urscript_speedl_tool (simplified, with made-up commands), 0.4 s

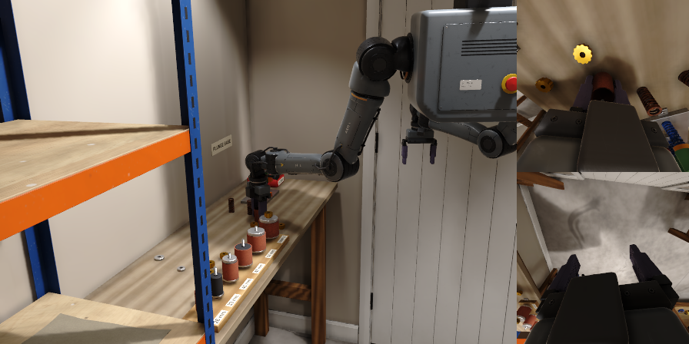R 603 487 1785, 0 100 0, 100 0 -10, 94. L -20 641 1661, 0 100 0, -51 0 86, 37. Base. Camera 668, -1 27 96, 100 4 0

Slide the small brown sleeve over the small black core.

right: speedl(in_tool([0.000, 0.000, 0.000, 0.00, 0.00, 0.00]), a=5)
right: rq_move(0)
left: speedl(in_tool([0.029, -0.031, -0.122, 0.01, -0.01, -0.20]), a=5)
left: rq_move(183)
set_base([0.000, 0.000, 0.000])
